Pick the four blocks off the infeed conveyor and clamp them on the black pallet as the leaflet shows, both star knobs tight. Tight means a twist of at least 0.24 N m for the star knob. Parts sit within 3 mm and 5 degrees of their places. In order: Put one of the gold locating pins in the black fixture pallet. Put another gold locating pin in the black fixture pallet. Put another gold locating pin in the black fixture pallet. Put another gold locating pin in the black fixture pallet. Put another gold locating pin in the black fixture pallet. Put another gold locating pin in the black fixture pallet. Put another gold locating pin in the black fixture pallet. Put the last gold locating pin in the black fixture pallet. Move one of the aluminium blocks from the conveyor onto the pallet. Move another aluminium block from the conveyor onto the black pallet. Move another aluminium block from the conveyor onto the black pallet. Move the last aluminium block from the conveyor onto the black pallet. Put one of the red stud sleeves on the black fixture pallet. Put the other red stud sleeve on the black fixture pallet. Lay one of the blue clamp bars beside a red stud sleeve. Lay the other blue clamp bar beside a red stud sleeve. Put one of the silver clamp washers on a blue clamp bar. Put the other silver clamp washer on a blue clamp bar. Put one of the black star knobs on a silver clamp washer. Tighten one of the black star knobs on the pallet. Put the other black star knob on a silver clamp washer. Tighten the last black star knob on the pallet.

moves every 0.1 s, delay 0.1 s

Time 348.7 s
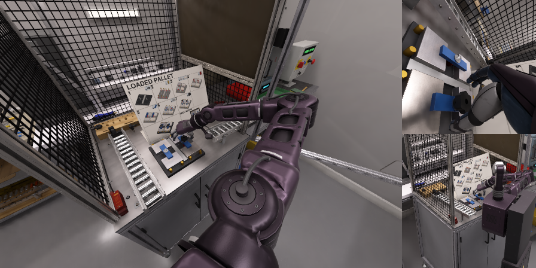C544 R482614363485595527402488488070t512498605i520580606m505581606r492534555l482533550e566554325 E440543

R492496501483498498500
R494497500487498499500
R495498500491498499500
R497499499495499499500
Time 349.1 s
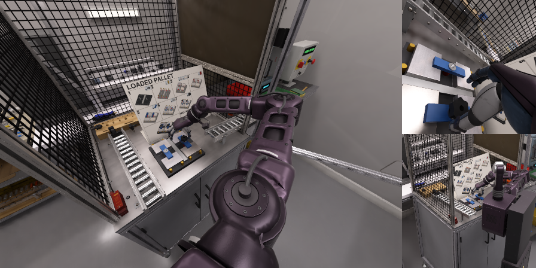C544 R479612363486599503402486487070t512497605i520580606m505581606r492534555l482533550e560556329 E440543

hold
Rt500503500
R499499499
R498499498
R495500493t501504501
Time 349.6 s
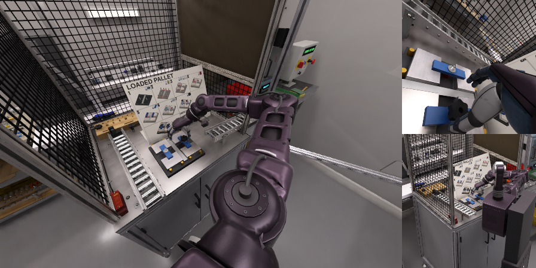C544 R478612362486599498402486487072t512496604i520580606m505581606r492534555l482533550e558557330 E440543

R491500488
R488500488t502506501
R486500491t502509502
R484500496t500512502
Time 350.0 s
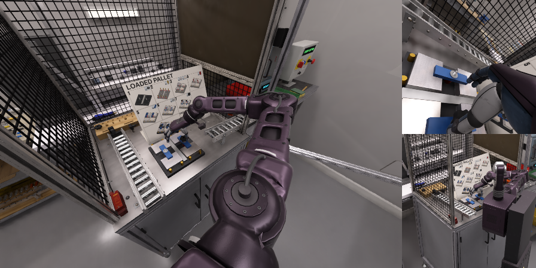C544 R475612359487599498402486487076t515492603i520580606m505581606r492534555l482533550e557557331 E440543

R484500501t497513502
R485500507t494512501
R488500512t491508500
R495501514t491502500
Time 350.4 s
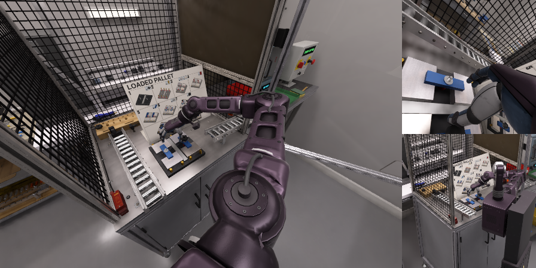C544 R469612360486599498402486488062t517505605i520580606m505581606r492534555l482533550e554558333 E440543

R502500513t496497500
R508499509t500493500
R512499505t502492499
R514500500t503490499
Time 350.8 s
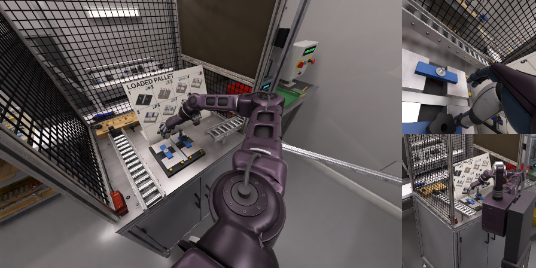C544 R472612365486599498402486487061t508506605i520580606m505581606r492534555l482533550e553558334 E440543

R515501495t505488499
R514501491t507487499
R510500487t510489499
R504500484t513495500
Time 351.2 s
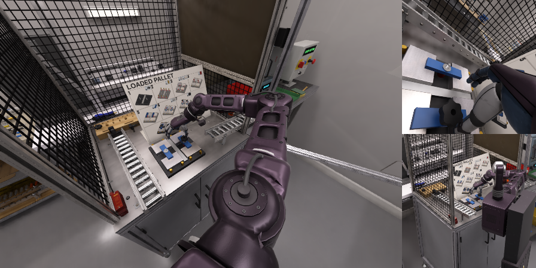C544 R476613364486599498402486487073t506494603i520580606m505581606r492534555l482533550e555557332 E440543

R497500484t511500500
R492500487t507504501
R489500492t503505501
R487500497t499506501
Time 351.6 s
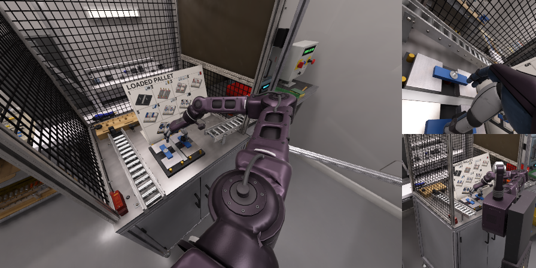C544 R474613359486599498402486487076t520492603i520580606m505581606r492534555l482533550e557557331 E440543

R486500501t497507501
R487500505
R489499510t494506501
R494500514t490505501
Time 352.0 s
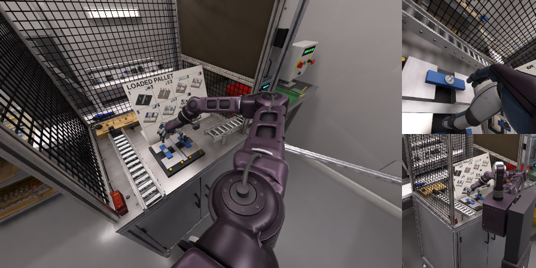C544 R469613360487599498402486488070t523498604i520580606m505581606r492534555l482533550e554557334 E440543

R501501516t488501500
R509501513t488497500
R514501508t489493499
R516501501t493489499
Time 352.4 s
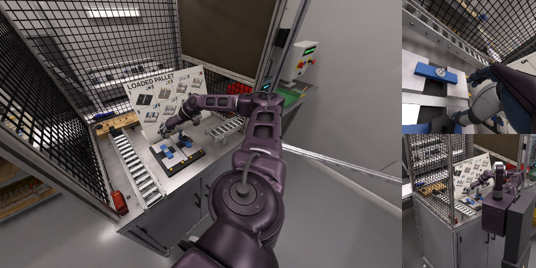C544 R471613365486599498402486487059t512508605i520580606m505581606r492534555l482533550e552558334 E440543

R515500496t497487498
R513500491t503487498
R510500487t507489499
R504499485t510493500
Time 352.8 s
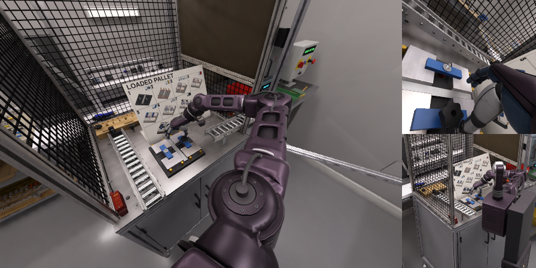C544 R476613363486599498402486487073t502494602i520580606m505581606r492534555l482533550e556557331 E440543

R498499484t512497501
R493500487t511502501
R488500490t510505502
R485500495t505508502
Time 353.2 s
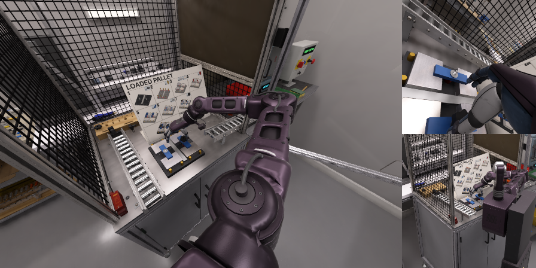C544 R475613359486599498402486487079t514489603i520580606m505581606r492534555l482533550e557556331 E440543

R484500500t501509502
R486500506t497510502
R489500511t495509501
R495500515t491507501
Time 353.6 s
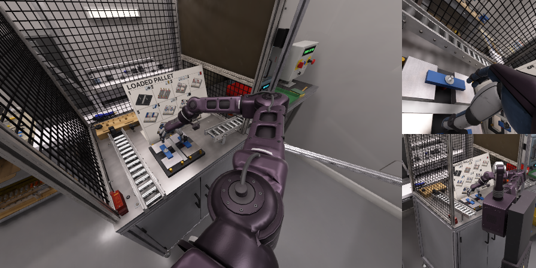C544 R469613360487599498402486488070t523498604i520580606m505581606r492534555l482533550e554557334 E440543

R502500516t489502500
R509501512t490497500
R514501507t491493499
R515500500t495490499
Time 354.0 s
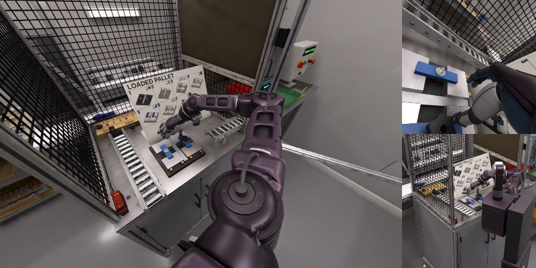C544 R471613365486599498402486487060t511508605i520580606m505581606r492534555l482533550e552558334 E440543

R515500495t499487499
R513500491t504487499
R510500487t508489499
R505500485t511493499
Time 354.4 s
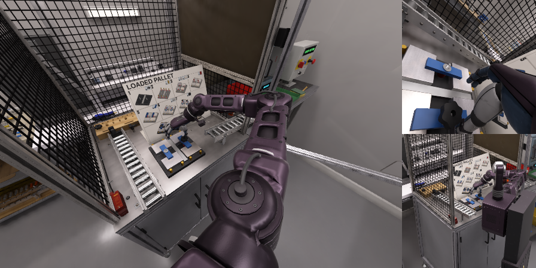C544 R476613363486599499402486487073t503495603i520580606m505581606r492534555l482533550e556556331 E440543

R498499484t513498500
R492499487t512502501
R488500490t509505502
R485500496t504507502
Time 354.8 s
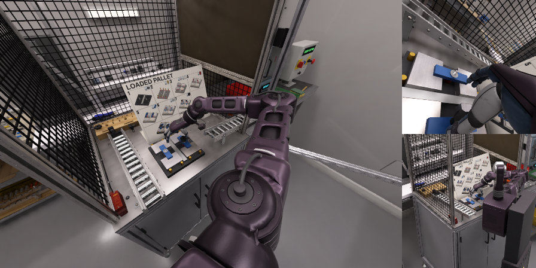C544 R474613359486599498402486487078t518490603i520580606m505581606r492534555l482533550e556556331 E440543

R485500500t500508502
R487500506t497508501
R489500510t495508501
R494500514t491507501
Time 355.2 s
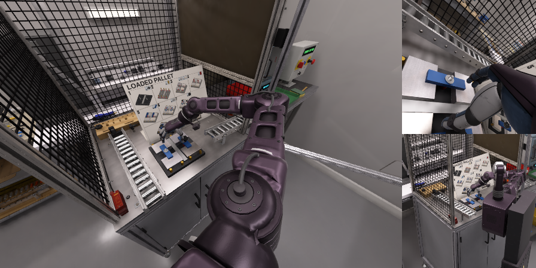C544 R469613360487599498402486488070t524497604i520580606m505581606r492534555l482533550e554557334 E440543

R501501516t489502501
R509501512t489498500
R514501507t490493499
R516501501t493490498
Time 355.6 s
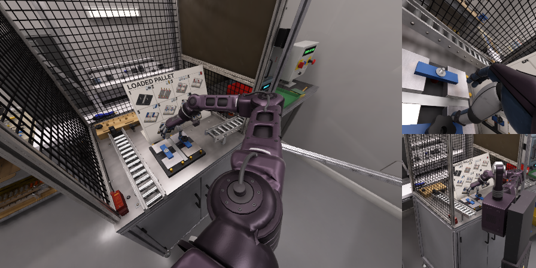C544 R471613365486599498402486487059t513509605i520580606m505581606r492534555l482533550e552558334 E440543

R516501496t497487498
R514500491t502485499
R510500489t506487499
R505499491t510492500
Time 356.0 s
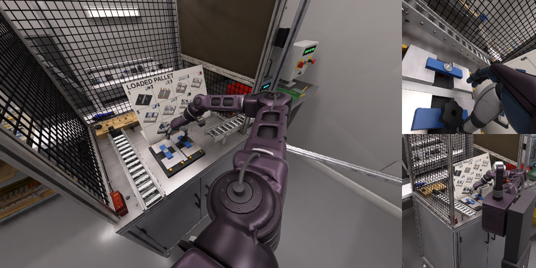C544 R476614363486599498402486487073t503494603i520580606m505581606r492534555l482533550e556556331 E440543

R502499494t512497501
Rt508501501
R499500499t506504501
Rt503506501
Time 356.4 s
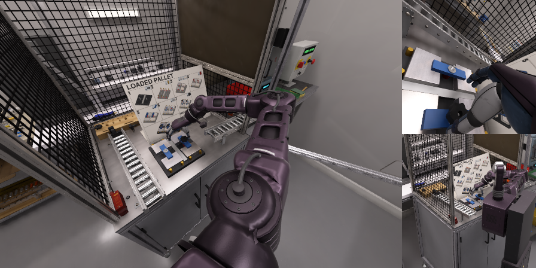C544 R477613362486599498402486487077t514490603i520580606m505581606r492534555l482533550e557556331 E440543

Rt502506501
R498499496t501507501
R496499491t500507501
R493499488t500508501
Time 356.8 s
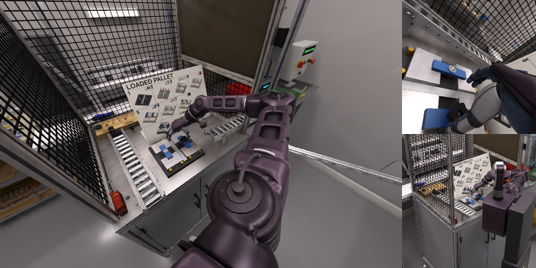C544 R477613362487599498402486487075t515493604i520580606m505581606r492534555l482533550e557556331 E440543

R489499489t500509501
R485500494t498510501
R484500499t496510501
R485500504t493509501
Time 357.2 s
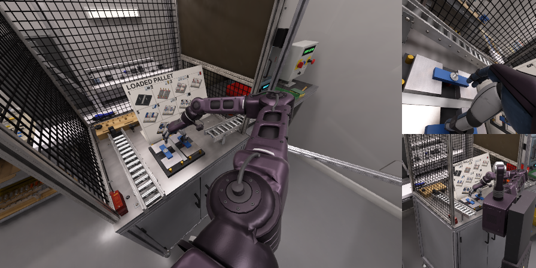C544 R472613359486599498402486488070t520498604i520580606m505581606r492534555l482533550e555557333 E440543

R487500509t491507501
R492501513t490502500
R499500515t492498500
R505500512t495495500
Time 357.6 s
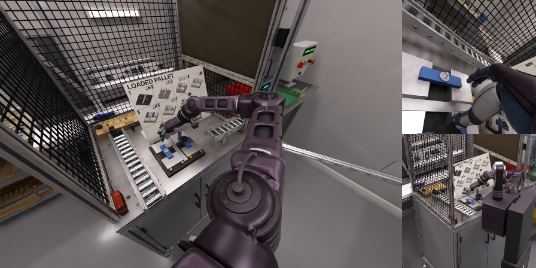C544 R469614363486599498402486487061t512507605i520580606m505581606r492534555l482533550e552558334 E440543

R510499507t498494500
R513500502t501493499
R513500498t503493499
R513500493t506491499
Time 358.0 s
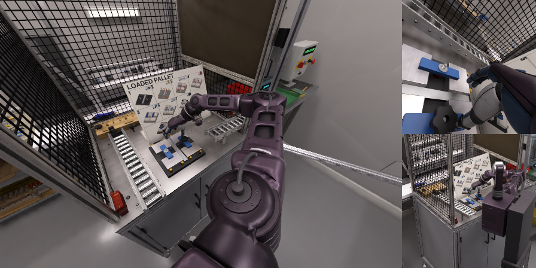C544 R474614365486599498402486487065t505503605i520580606m505581606r492534555l482533550e554557333 E440543

R511500489t508492499
R506499485t511494500
R500499484t512498501
R494499485t511501501
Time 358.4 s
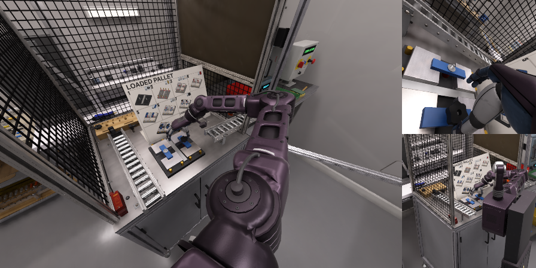C544 R477614362486599498402486487075t508492603i520580606m505581606r492534555l482533550e556556331 E440543

R489499488t509505501
R486500493t506507501
R485500498t501508501
R485500503t497507501
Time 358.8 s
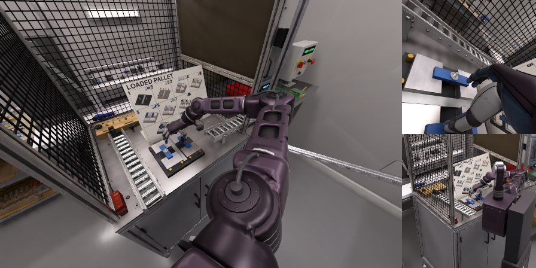C544 R472614359487599498402486487073t522495604i520580606m505581606r492534555l482533550e555556332 E440543

R487500508t496506501
R491500512
R497500515t492502501
R504500517t490498501
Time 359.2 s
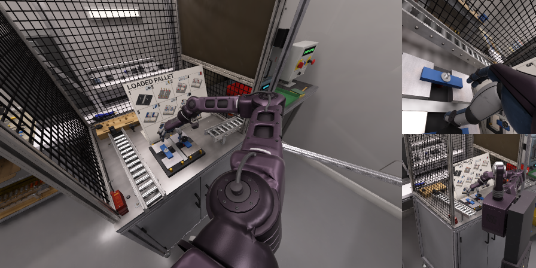C544 R469614362486599498402486488064t524504605i520580606m505581606r492534555l482533550e552558335 E440543

R509500519t488494500
R510501516t486489499
Rt492490498
Rt499496499
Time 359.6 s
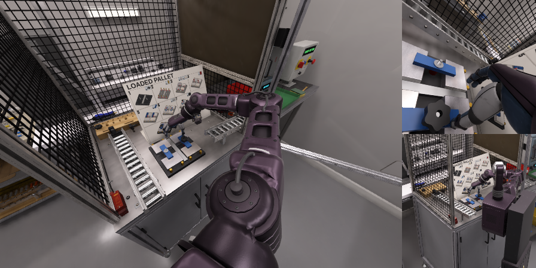C544 R472614369486599498402486487068t510500605i520580606m505581606r492534555l482533550e550558335 E440543

Rt503499500
R499499499t504501500
R503497498500498499500t503511500i500489500m500489500
R507492496501495498500
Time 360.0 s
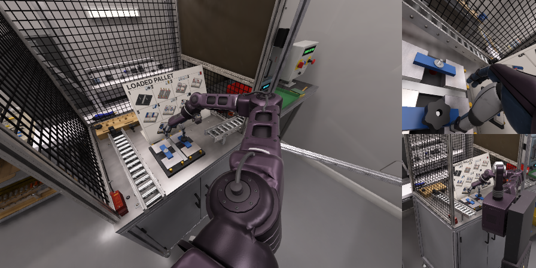C544 R473613369487599498402487486065t512500605i520577606m505578606r492534555l482533550e551558335 E440543

R513491492502491495500t501511500i500490500m500489500
R519495489502487493500t500504500i500500499m500499499
R520499489502484493500t500509500i500497500m500496499r500500498l500500499
R516502491502482494500t500501500i500499500m500498500r499500500l500500501
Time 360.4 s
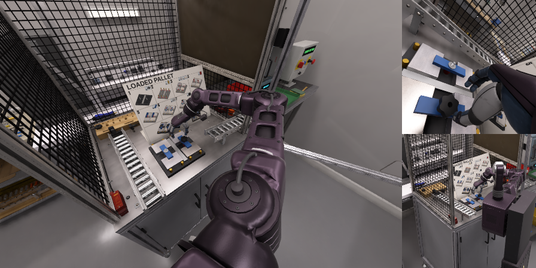C544 R479611365494600499404494471047t513510605i520569605m505570605r492534555l482533550e553557334 E440543

R510505494501482495500t500504500i500496500m500495500r500500499l500500499
R504508496500482497500t500498500i500499500m500499500r500500501l500500501
R500508498500485499500
R499506499500488500500
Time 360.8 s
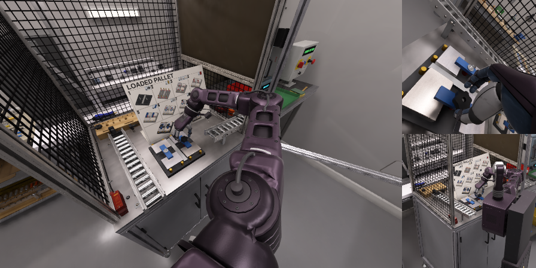C544 R483614363500600500417500445042t513512605i520567605m505566605r492534555l482533550e549558335 E440543

R499503499500493500500m500501500
R499501499500497500500
hold
R500499499
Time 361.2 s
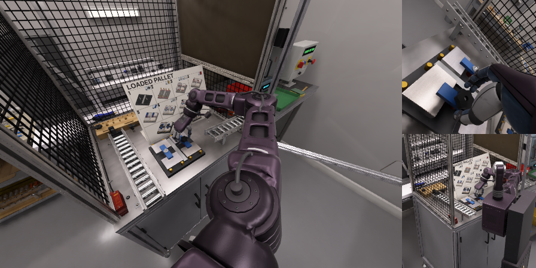C544 R483615363500600500421500439043t513511605i520567605m505567605r492534555l482533550e547559336 E440543

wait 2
Rt500505500i500495500m500495500
hold
Rt500505500i500495500m500495500
Rt500505500i500494500m500495500
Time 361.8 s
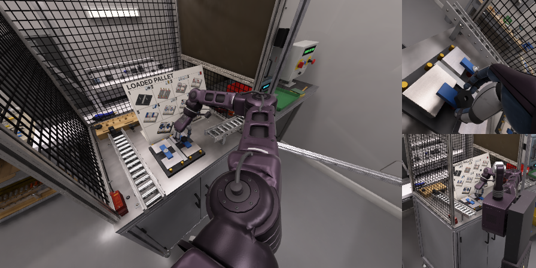C544 R483615363500600500421500439035t513515605i520563605m505563605r492534555l482533550e547559336 E440543

Rt500505500i500494500m500495500
Rt500499500i500499500m500495500
Rt500508498i499495499m500497499l500500499
Rt502523493i498489497m500491496r500500498l500500498
Rt504536486i498482494m500485493l501500498
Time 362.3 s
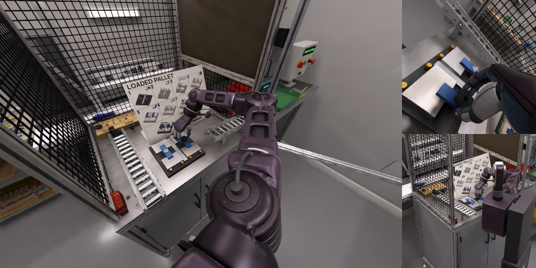C544 R483615363500600500421500439030t513517605i520560606m505559605r492534555l482533550e548559336 E440543

Rt504537484i498480493m499483492r500500497l501500498
Rt505537484i498479493m499482492l501501498
Rm499482493r500500498
Rr500500498l500500498
Rm500483493r500500498l500500498
R500499498500501500500
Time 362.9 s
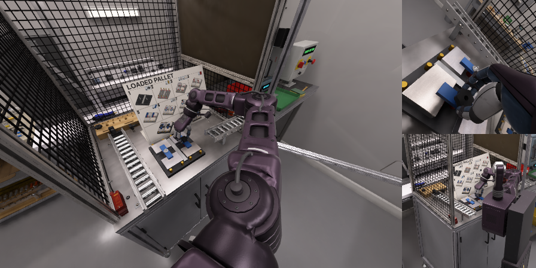C544 R483615363500600500420500439027t512519604i522559605m504558605r492534551l483533546e548559336 E440543

R500499499500508500500r500500498l500500498
R500499498500516500500
R500499498501519500500
R500499499500519500500r500501498l500501499
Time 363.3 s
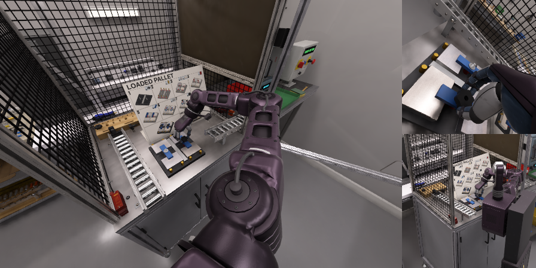C544 R483615363500600500410500456027t511519604i522558605m505558605r492534549l482533544e552558334 E440543

R500499499500520500500
R500499499500520500500
R500499499500519500500t508537483i495480493r499501499l500501499
R500499499500519500500
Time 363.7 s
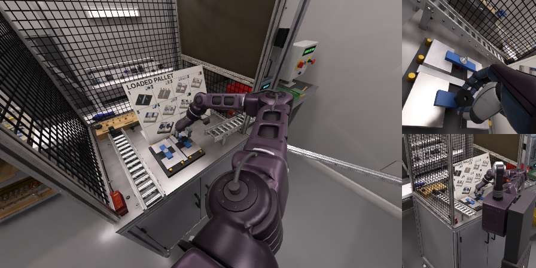C544 R483615363500600500402500481027t511519604i522558605m505558605r492535547l482534543e556556332 E440543

R500499498500520500500
R499499498500520500500e509497495
R499499498501519500500
R499499498501519500500
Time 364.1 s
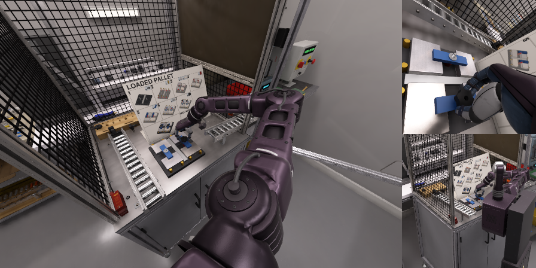C544 R483615363500600500401500510027t513519604i519559605m505558605r491535547l482535542e560554329 E440543

R499499498500520500500
R499499499500520500500
R499499498500519500500
R499499498500519500500
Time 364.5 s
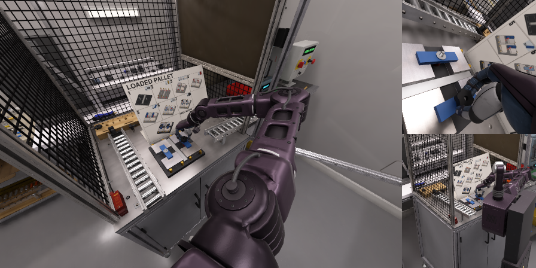C544 R483615363500600500408500539027t513519604i519559605m505558605r491535547l482535542e562552328 E440543

R499499499500520500500
R499499499500520500500
R499499499500520499500
R499499499500520499500t505537484r500501500
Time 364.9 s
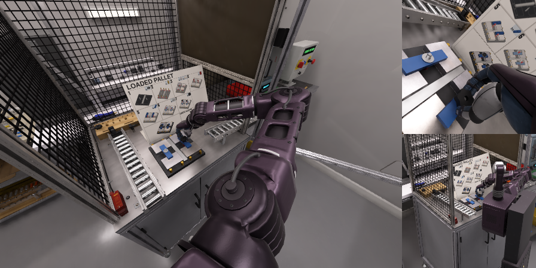C544 R483615363500600500423500564027t513519604i519559605m505558605r491535547l482535542e562551327 E440543

R499499499500520500500
R499499499500520500500
R499499499500520500500
R499499499501520500500
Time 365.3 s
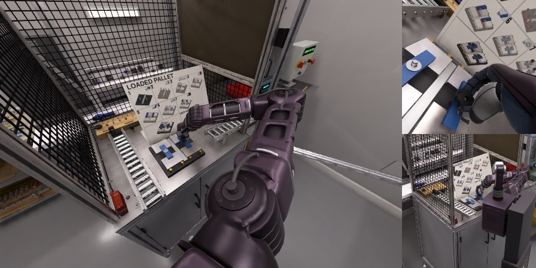C544 R483615363500600499445500583027t511519604i519559605m505558605r491536547l482535542e560553329 E440543

R499499499500520499500
R499499499500519499500
R499499499500513500500
R500499499500507500500
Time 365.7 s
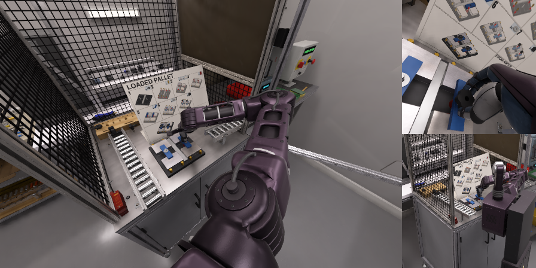C544 R483615363500600500470500595027t509519604i519559605m505559605r491536547l482535542e557555332 E440543

hold
Rt510537484i498480493
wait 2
Rt511537483m499482492
hold
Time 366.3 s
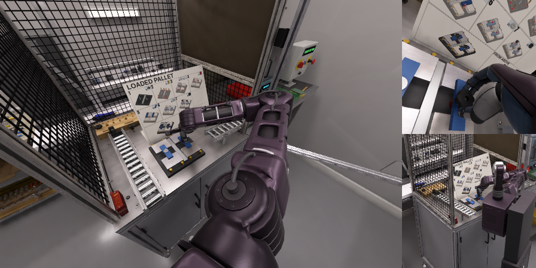C544 R483615363500600500473500596027t509519604i520559605m505559605r491536547l482535542e556555332 E440543

hold
hold
Rt506520494i499489497m501491497
Rt499500500i500499500m501500500
Rt500498500i500502500m500502500
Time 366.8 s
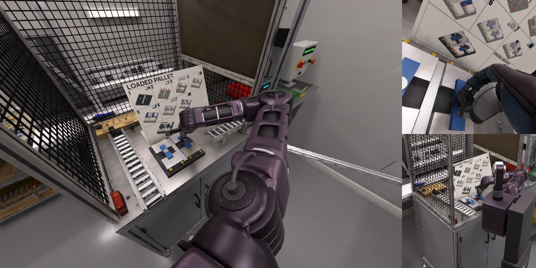C544 R483615363500600500473500596028t510519604i520559605m504559605r491536547l482535542e556555332 E440543

R500499499t500496500i499504500m499504500
Rt501492500i499509500m499509500r500500501l500500501
R500499499t502493500m500508500r500500503l500498504
Rt502497500i500503500m501503500r500498504l500499503
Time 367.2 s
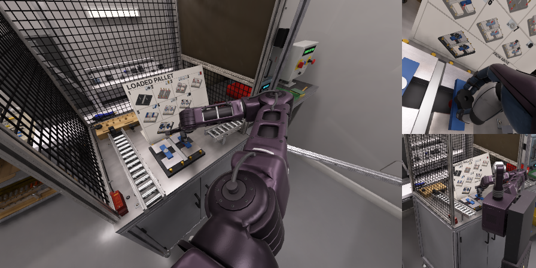C544 R483615363500600500474500596038t510514604i520564606m504564605r491536547l482535543e556555332 E440543

Rt502501500r500498506l501499505
hold
Rr500499504l501499503
Rr500500502
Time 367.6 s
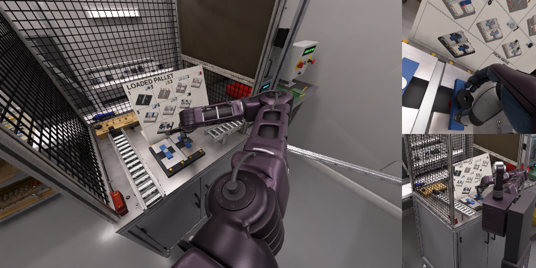C544 R483615363500600500474500596043t512511604i520567606m505567605r491534553l482533548e556555332 E440543

Rl500500501
R499499499500495500500l500500501
R499499499500485500500
R500499499500479500500
